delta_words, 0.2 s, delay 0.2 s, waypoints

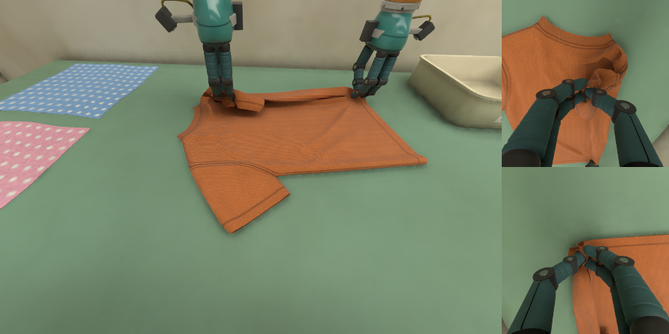R 260 204 422, 0 100 1, 8 1 -100, 0, tips 0 -9 146, 12 5 147, -12 5 147. L -54 171 357, 0 100 8, -6 -8 99, 0, tips 0 7 146, 12 -5 147, -12 -5 148. Base. Head 0 49. Camera 235, 0 75 66, 100 0 0

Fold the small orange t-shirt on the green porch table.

R down 1 tipaway 1t500524486i500483491m500482490 L down 10 near 10 tipnear 2t500476486i500517491m500519490 B500500501 E497498
